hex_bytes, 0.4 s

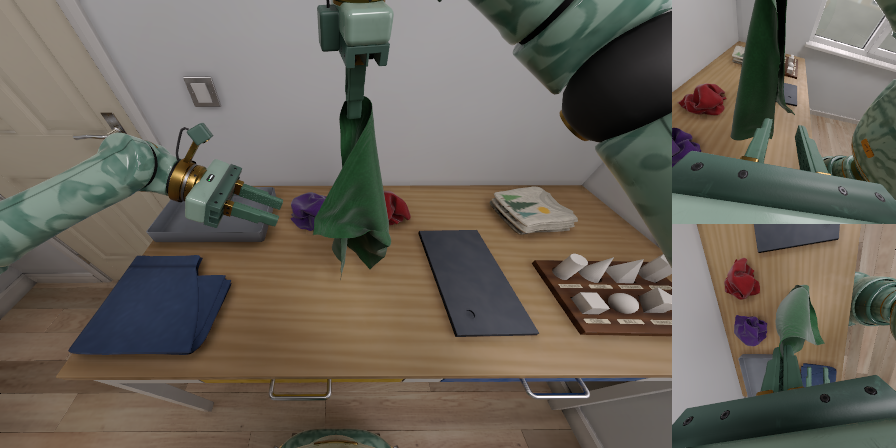R 26 128 367, 1 99 15, 16 14 -98, 2. L -112 279 304, 90 44 -1, -1 -1 -100, 33. Base. Head 0 46. Camera 598, 0 72 70, 100 0 0

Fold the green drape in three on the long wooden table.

800800800800800800FFF83884B9B68007F87FC85D800800800800800
